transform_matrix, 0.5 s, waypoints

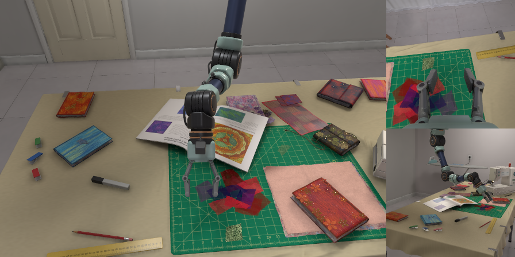R 590 -195 105, 67 -6 -74, -8 -100 0, 59. Camera 1079 -250 750, -76 5 -65, 8 100 -1
matrix: 0.738 -0.079 0.671 0.590 -0.057 -0.997 -0.056 -0.195 0.673 0.003 -0.740 0.105; gripper: 0.059

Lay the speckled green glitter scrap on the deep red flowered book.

matrix: 0.727 0.078 0.682 0.653 0.059 -0.997 0.050 -0.118 0.684 0.004 -0.729 0.063
